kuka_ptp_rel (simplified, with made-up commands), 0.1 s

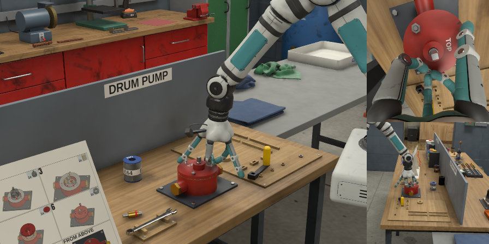R joints 1 26 116 3 33 84, 549 2 919, 8 3 -100, 4 -100 -3, 11, tips 0 -12 133, 96 -31 143, 8 11 133, -8 11 133, -101 -33 140. Torso joints 701. Base. Camera -1 1384 1613, 40 -85 -35, -91 -42 -1

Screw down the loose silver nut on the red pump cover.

PTP_REL {A1 0.23, A2 0.22, A3 -0.52, A4 0.83, A5 0.99, A6 -10.55}
GRIP(13.3)
